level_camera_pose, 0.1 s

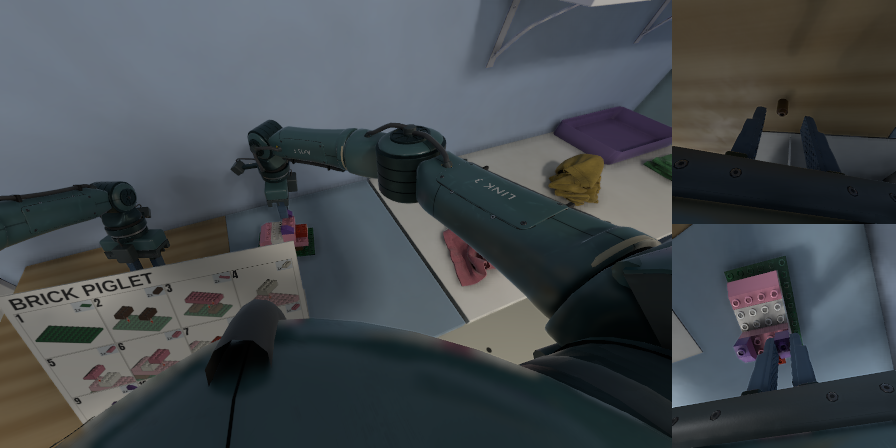R -137 491 458, -1 100 0, -12 0 99, 14. L -436 548 295, 3 94 -34, 100 -2 3, 40. Base. Head -15 50. Camera 1365, 0 77 64, 100 0 0
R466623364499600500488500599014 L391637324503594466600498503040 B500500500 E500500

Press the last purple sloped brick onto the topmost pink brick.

R466624364499600500488500599000 E501499
